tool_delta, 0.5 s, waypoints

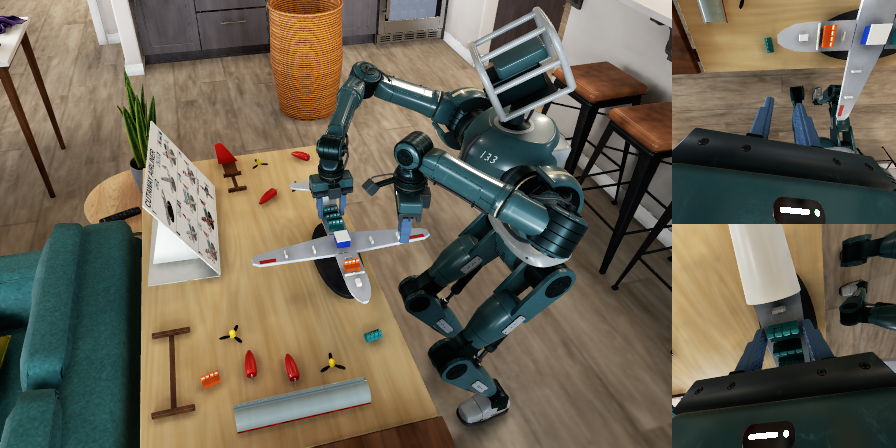R -8 954 1209, 0 100 0, 97 0 25, 50. L 152 781 920, -1 100 0, 1 0 100, 29. Base. Camera 1069, 0 64 77, 100 -1 0

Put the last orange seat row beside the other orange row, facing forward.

R521490451500500503500 L500500500 B500500500
